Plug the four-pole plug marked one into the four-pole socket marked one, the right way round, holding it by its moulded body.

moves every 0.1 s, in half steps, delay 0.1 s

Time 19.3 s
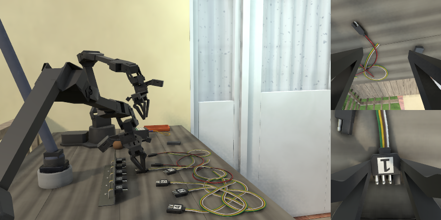C508 R477582456525597503520498402032 L476547516523597494505506600053

R508330468512502497500
R508326462512504497500
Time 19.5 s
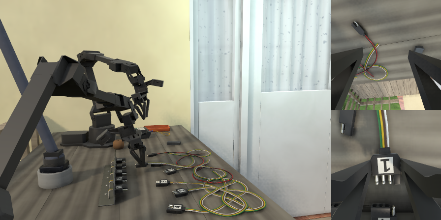C508 R477577455526597503520498402032 L476547516523597494505506600053

R508346436510504499500
R508378404506504498500
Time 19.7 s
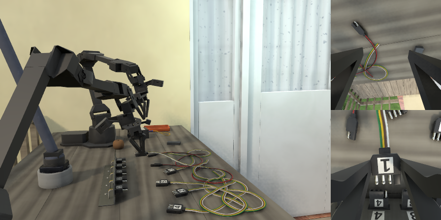C508 R478564452526596505520499402032 L476548516523597494505506600053

R511418378504504498500
R516452367504504498500
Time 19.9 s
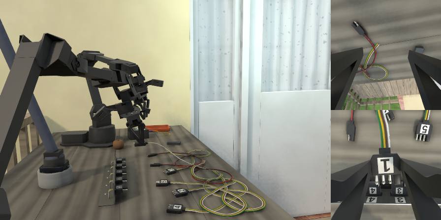C508 R478555445526596505519500402032 L476548516523597494505506600053

R516480367504504498500
R514506373504504498500
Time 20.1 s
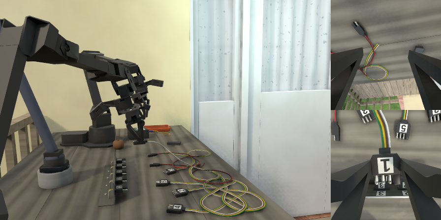C508 R479552435526597503518499402032 L476548516523597494505506600053

R510544398502504498500
R506580426502504498500
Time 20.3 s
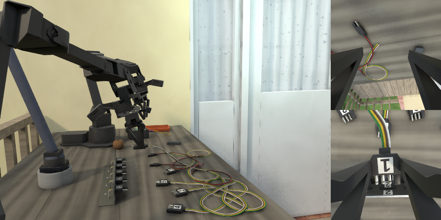C508 R480554424525597502516498401032 L476548516523597494505506600053

R505598452502502498500
R504594468
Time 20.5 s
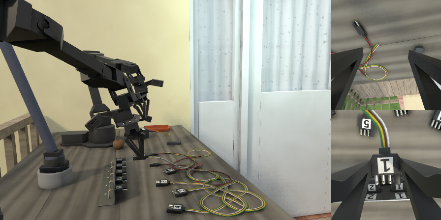C508 R480560417525597501515497401032 L476548516523597494505506600053

R503576478
R503556484
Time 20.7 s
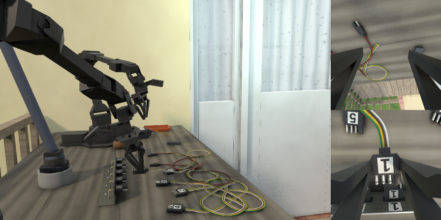C508 R480567414525597501515497401032 L476548516523597494505506600053

R504532492
R504514498
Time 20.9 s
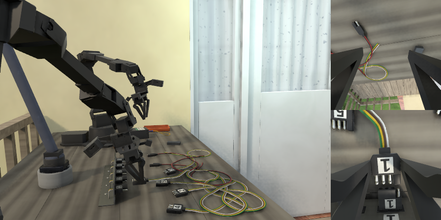C508 R480574412525597502515498401032 L476548516523597494505506600053

hold
hold
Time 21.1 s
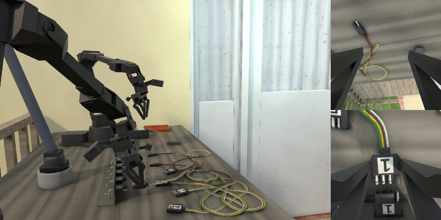C508 R480576412525597502516498401032 L476548516523597494505506600053

R504498500
hold
R502496500
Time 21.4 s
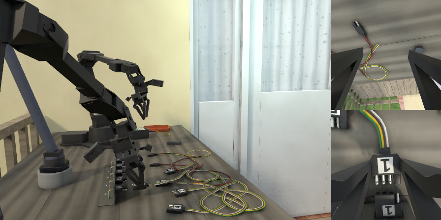C508 R480577412526597502516498401032 L476548516523597494505506600053

R496490500504502498500
R490484501508502498500
R486482503510502497500
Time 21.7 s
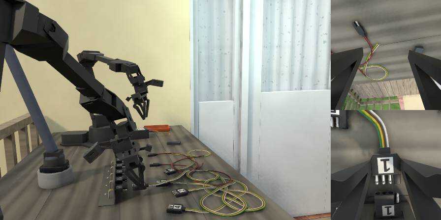C508 R480577412525597502515498401032 L476548516523597494505506600053

R486476505
R490476507
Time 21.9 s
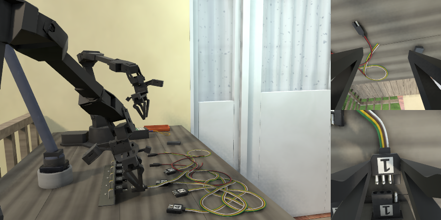C508 R479578411525597502514498401032 L476548516523597494505506600053

hold
hold
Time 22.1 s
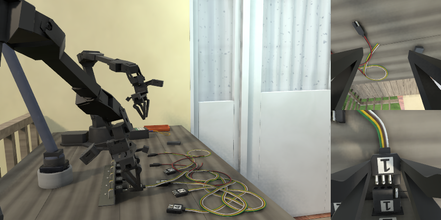C508 R478577411526597503514499401032 L476548516523597494505506600053

hold
R500478508
R498478506
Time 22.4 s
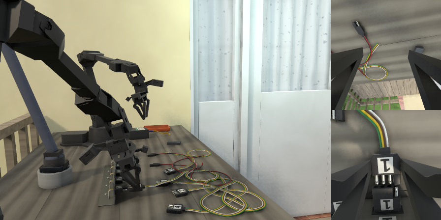C508 R478577411526597503514499401032 L476548516523597494505506600053

R496478506
R494478508
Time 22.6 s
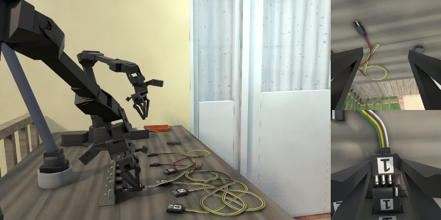C508 R478577411526597503514499401032 L476548516523597494505506600053

R491478510
R489478509506498498500
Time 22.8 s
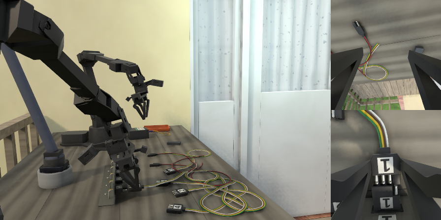C508 R477577411526597503514499401032 L476548516523597494505506600053

R490478507
R492480508
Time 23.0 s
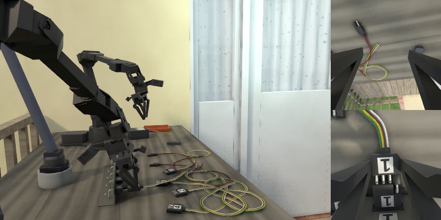C508 R477577411526597503514499401032 L476548516523597494505506600053

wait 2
R479484511504496500500
R465490516504494502500
R447494517502490504500
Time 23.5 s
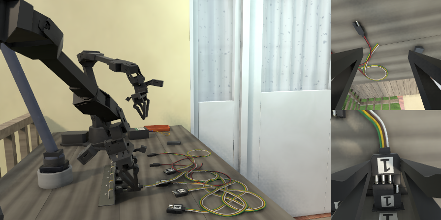C508 R477577411526597503514499401032 L476548516523597494505506600053

R433498518502488506500
R423500517502488508500
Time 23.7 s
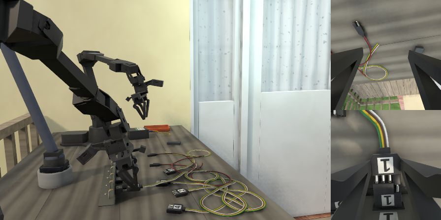C508 R476577411526597503514499401032 L476548516523597494505506600053

R419500517500490508500
R423502513500496508500
